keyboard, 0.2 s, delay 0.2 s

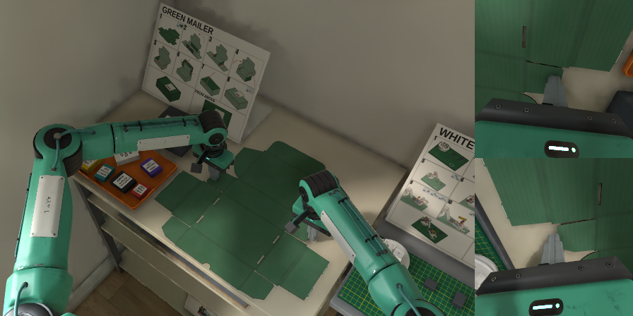R 197 1077 591, 5 100 -4, -80 7 59, 0. L -70 1081 792, 0 100 1, -81 -1 59, 0. Base. Camera 1896, 0 78 62, 100 0 0

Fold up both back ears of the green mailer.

R> a8 r13 w5 i6 j8
